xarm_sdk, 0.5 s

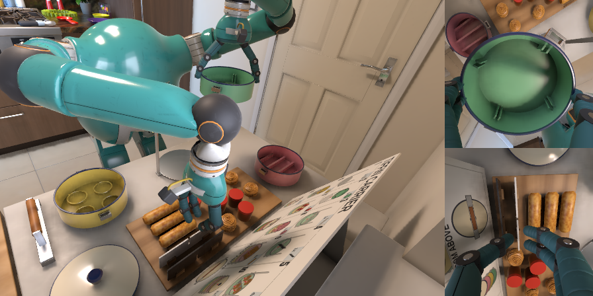R 633 -133 895, -7 -1 -100, -100 -4 7, 13, tips 0 -16 146, 12 14 147, -12 14 147. L 402 119 1078, 0 0 -100, -51 -86 0, 126, tips 0 81 142, 12 -81 142, -12 -81 142. Camera 862 -325 1283, -58 58 -57, 64 76 12
right.set_servo_cartesian([633.0, -133.1, 894.6, 176.0, -0.2, -87.8])
right.set_gripper_position(89)
right.move_thumb(0.0, -15.8, 145.6)
right.move_index(11.5, 14.5, 146.8)
right.move_middle(-11.5, 14.5, 146.8)
left.set_servo_cartesian([401.6, 118.8, 1077.7, 179.9, -0.1, -30.9])
left.set_gripper_position(850)
left.move_thumb(0.0, 80.7, 141.7)
left.move_index(11.5, -80.8, 141.8)
left.move_middle(-11.5, -80.6, 141.9)

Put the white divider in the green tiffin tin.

right.set_servo_cartesian([632.9, -133.2, 895.3, 176.0, -0.2, -87.8])
right.move_index(11.5, 14.3, 147.0)
right.move_middle(-11.5, 14.3, 147.0)
left.set_servo_cartesian([387.6, 28.1, 1073.1, 180.0, -0.3, -51.4])
left.move_thumb(0.0, 44.8, 150.5)
left.move_index(11.5, -52.8, 149.8)
left.move_middle(-11.5, -54.6, 149.9)
